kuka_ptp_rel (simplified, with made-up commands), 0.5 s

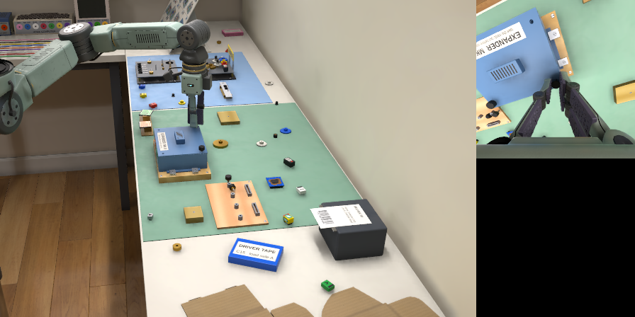R joints -61 99 79 96 79 100 164, 732 110 872, 0 0 -100, 35 94 0, 13. Torso joints 568. Base. Camera 542 -1400 1578, 18 86 -48, 98 -19 2

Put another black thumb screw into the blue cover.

PTP_REL {A1 -0.34, A2 0.57, A3 0.43, A4 0.21, A5 -0.64, A6 -1.04, A7 -13.44}
GRIP(28.0)
